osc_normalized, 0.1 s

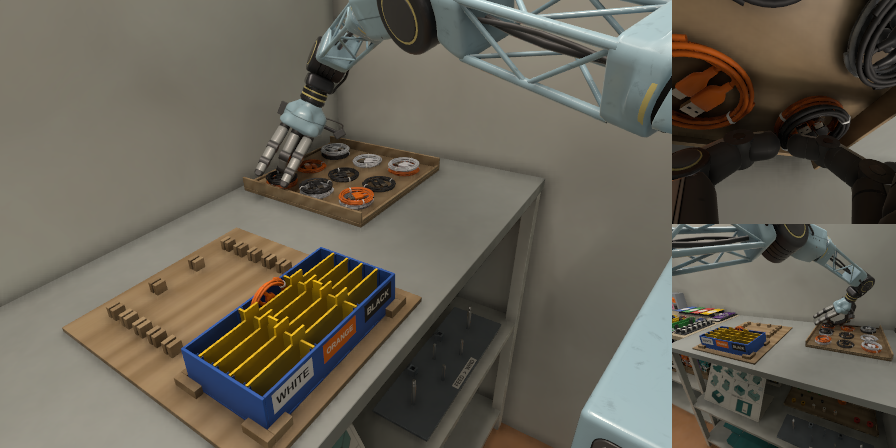R 987 -212 890, 22 42 -88, -57 79 24, 6, tips 0 -16 158, 30 118 162, 0 13 160, -30 116 164. Base. Camera 136 476 1339, 62 -62 -49, -73 -68 -5

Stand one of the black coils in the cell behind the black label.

[-0.011, 0.009, 0.034, 0.016, 0.011, -0.028, 1.00, 0.000, 0.000, 0.000, 0.000, -0.012, 0.010, 0.000, 0.000, 0.000, 0.000, -0.016, 0.004, 0.000, 0.000, 0.000]
